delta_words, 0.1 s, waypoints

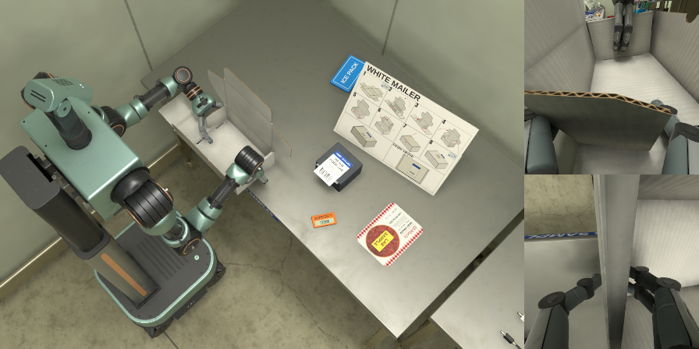R -93 1837 805, 3 97 25, -69 -17 70, 23, tips 0 -20 143, 12 20 146, -12 19 145. L -210 1846 983, 62 42 -67, -78 17 -60, 110, tips 0 64 145, 12 -63 147, -12 -63 146. Base. Camera 2672, -3 92 40, 100 4 0

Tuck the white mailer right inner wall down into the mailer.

R right 1 down 3 near 1 tipaway 1 tipleft 1 close 15t500517494i500485495m500487496 L left 1 down 9 tipaway 2 tipright 1 close 1t500500499i500503500m500499500 B500500500
